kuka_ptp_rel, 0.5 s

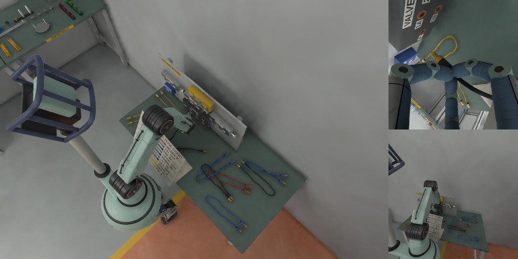R joints -4 35 118 91 29 86, 492 158 903, 30 51 -81, -91 -10 -40, 2, tips 0 -8 129, 9 1 134, -9 2 134. Torso joints 304. Base. Camera 63 -427 2278, 28 32 -90, 72 -69 -2

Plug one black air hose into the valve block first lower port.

PTP_REL {A1 -1.02, A2 15.28, A3 -0.59, A4 36.58, A5 20.26, A6 -19.59}
GRIP(0.0)
